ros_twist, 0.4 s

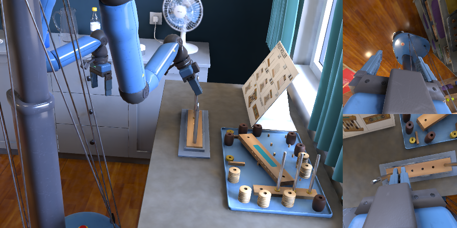R 528 -92 157, 38 -33 -86, -66 -75 0, 9. L 257 233 106, 0 0 -100, 10 -100 0, 94. Base. Camera -476 -1188 832, 55 69 -47, 80 -60 4

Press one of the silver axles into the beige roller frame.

right_twist: {linear: {x: 0.000, y: 0.000, z: 0.000}, angular: {x: 0.00, y: 0.00, z: 0.00}}
right_gripper: {position: 0.028}
left_twist: {linear: {x: 0.000, y: 0.000, z: 0.000}, angular: {x: 0.00, y: 0.00, z: 0.00}}
left_gripper: {position: 0.094}
cmd_vel: {linear: {x: 0.000, y: 0.000}, angular: {z: 0.000}}
